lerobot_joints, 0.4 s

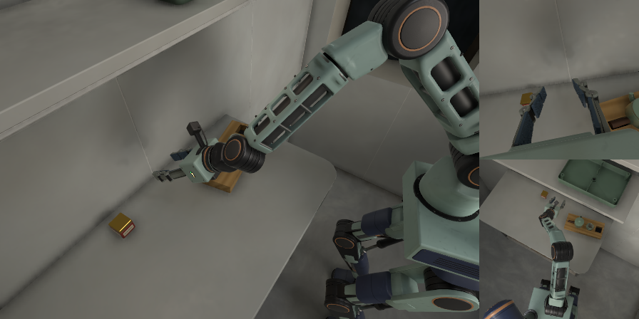R joints -4 41 24 99 66 -37 122, 735 160 170, 82 -10 -57, -13 -99 -1, 66. Torso joints 353. Camera 378 553 748, 24 -62 -75, -94 -35 -1
{"j1.pos": -3.7, "j2.pos": 41.4, "j3.pos": 24.2, "j4.pos": 99.0, "j5.pos": 66.3, "j6.pos": -36.6, "j7.pos": 122.3, "grip.pos": 48, "t1.pos": 352.9}

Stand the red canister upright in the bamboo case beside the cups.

{"j1.pos": -13.8, "j2.pos": 53.5, "j3.pos": 24.6, "j4.pos": 81.3, "j5.pos": 74.7, "j6.pos": -44.0, "j7.pos": 115.0, "grip.pos": 48, "t1.pos": 352.8}
